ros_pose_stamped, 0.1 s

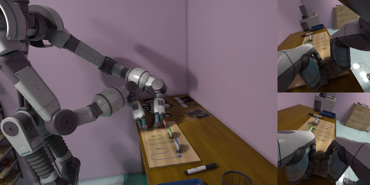R 562 83 8, 27 11 -96, 5 -99 -10, 0, tips 24 47 133, 28 66 135, 9 55 81. L 609 101 7, -29 -9 -95, -28 96 -1, 3, tips 24 -41 133, 27 -75 135, 9 -54 93. Base. Camera 622 -949 535, -8 96 -28, 99 6 -8
right_pose: {position: {x: 0.5625, y: 0.0832, z: 0.0078}, orientation: {x: -0.989, y: -0.018, z: -0.137, w: 0.055}}
right_gripper: {position: 0.0000}
right_thumb: {thumb_x: 0.0238, thumb_y: 0.0467, thumb_z: 0.1330}
right_index: {index_x: 0.0276, index_y: 0.0664, index_z: 0.1352}
right_middle: {middle_x: 0.0088, middle_y: 0.0551, middle_z: 0.0811}
left_pose: {position: {x: 0.6090, y: 0.1008, z: 0.0071}, orientation: {x: 0.140, y: -0.978, z: 0.025, w: 0.153}}
left_gripper: {position: 0.0028}
left_thumb: {thumb_x: 0.0240, thumb_y: -0.0413, thumb_z: 0.1331}
left_index: {index_x: 0.0265, index_y: -0.0752, index_z: 0.1352}
left_middle: {middle_x: 0.0086, middle_y: -0.0538, middle_z: 0.0927}
base: {forward: 0.0000, left: 0.0000, turn_left: 0.000}

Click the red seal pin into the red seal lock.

right_pose: {position: {x: 0.5630, y: 0.0795, z: 0.0088}, orientation: {x: -0.989, y: -0.018, z: -0.137, w: 0.055}}
right_thumb: {thumb_x: 0.0240, thumb_y: 0.0497, thumb_z: 0.1314}
right_index: {index_x: 0.0278, index_y: 0.0642, index_z: 0.1342}
right_middle: {middle_x: 0.0088, middle_y: 0.0552, middle_z: 0.0809}
left_pose: {position: {x: 0.6086, y: 0.1009, z: 0.0102}, orientation: {x: 0.137, y: -0.978, z: 0.029, w: 0.151}}
left_gripper: {position: 0.0038}
left_thumb: {thumb_x: 0.0239, thumb_y: -0.0405, thumb_z: 0.1330}
left_index: {index_x: 0.0260, index_y: -0.0748, index_z: 0.1357}
left_middle: {middle_x: 0.0086, middle_y: -0.0540, middle_z: 0.0922}
base: {forward: 0.0000, left: -0.0002, turn_left: 0.000}
